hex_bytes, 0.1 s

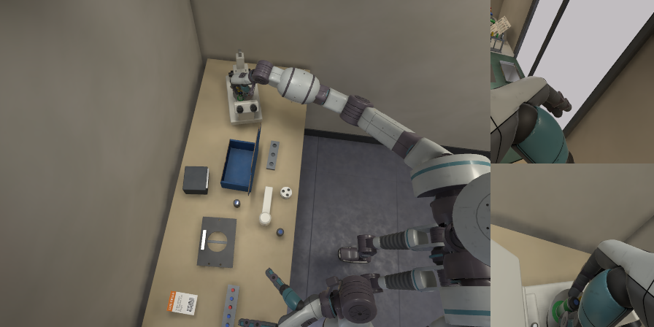R -50 1405 969, 0 100 0, -84 0 55, 14, tips 23 33 153, 23 79 155, 9 56 87. L 19 940 -4, -77 47 44, 49 -1 87, 119, tips 21 14 152, 30 -130 154, 6 -130 154. Base. Camera 1518, -2 92 38, 100 2 0

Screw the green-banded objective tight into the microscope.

800800800800800800E5C79E82280084B7E07FE800800800800800800800800800000800800800800800800800800800800800800
